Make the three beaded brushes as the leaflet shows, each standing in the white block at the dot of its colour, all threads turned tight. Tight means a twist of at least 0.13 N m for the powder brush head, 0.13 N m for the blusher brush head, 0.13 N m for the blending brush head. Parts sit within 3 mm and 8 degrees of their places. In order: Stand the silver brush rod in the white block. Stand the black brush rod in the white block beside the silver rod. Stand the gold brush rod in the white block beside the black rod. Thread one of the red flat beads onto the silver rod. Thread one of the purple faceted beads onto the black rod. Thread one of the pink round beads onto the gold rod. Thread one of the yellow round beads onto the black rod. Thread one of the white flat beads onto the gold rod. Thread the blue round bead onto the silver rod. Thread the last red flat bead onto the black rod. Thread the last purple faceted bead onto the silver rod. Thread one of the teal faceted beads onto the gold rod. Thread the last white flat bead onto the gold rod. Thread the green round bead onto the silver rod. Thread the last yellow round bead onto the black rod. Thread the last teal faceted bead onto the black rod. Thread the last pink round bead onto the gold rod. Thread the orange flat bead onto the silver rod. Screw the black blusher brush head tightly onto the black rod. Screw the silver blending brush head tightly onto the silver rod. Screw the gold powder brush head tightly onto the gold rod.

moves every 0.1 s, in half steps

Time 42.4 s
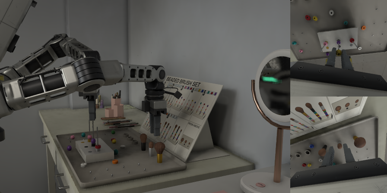C509 R509576521500600500532500405028e460516468 L452563526500600500506500400017e411495585

L500522500
L500540500
L500560500
L500570500e518522495
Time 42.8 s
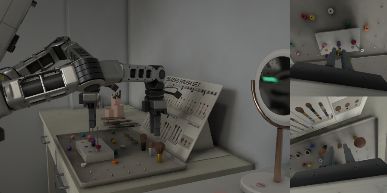C509 R509576521500600500532500405028e460516468 L452570526500600500506500400017e414499585

L500564500e516520494
R500500500 L500540500e510514497
hold
hold
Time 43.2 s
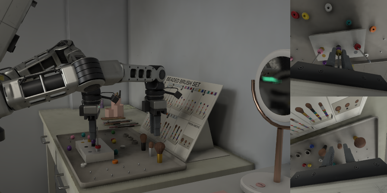C509 R509576521500600500532500405028e460516468 L452581526500600500506500400017e416501584

hold
L500500500500500500514
hold
hold
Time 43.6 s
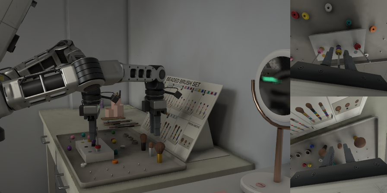C509 R509576521500600500532500405028e460516468 L452581526500600500506500400031e416501584

hold
L502494501
L510472507
L526456516
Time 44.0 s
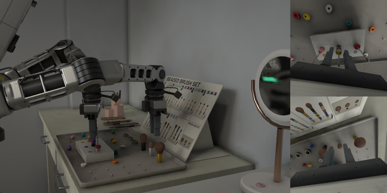C509 R509576521500600500532500405028e460516468 L453578527500600500506500400031e415501584

L552478530
L575516543
L583544549500498503500
L580554547e528548488
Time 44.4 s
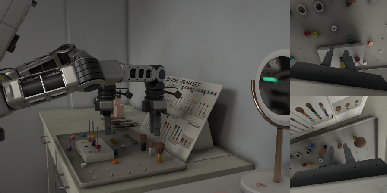C509 R509576521500600500532500405028e460516468 L467579535499600500506500400031e418507585

L567558537501500498500e525542486
L549552527
L526532516
hold
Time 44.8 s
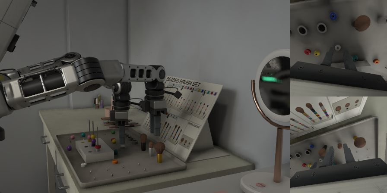C509 R509575521500600500532500405028e460516468 L477589541499600500506500400031e422515583

L502500501
hold
L502502501
L500514503
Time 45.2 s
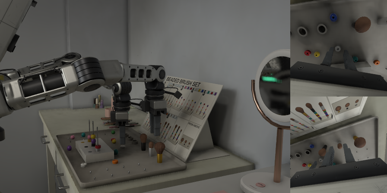C509 R509576521500600500532500405028e460516468 L478590541500600500506500400031e422515583

L502526504
L500526503
L500520500
L500512500
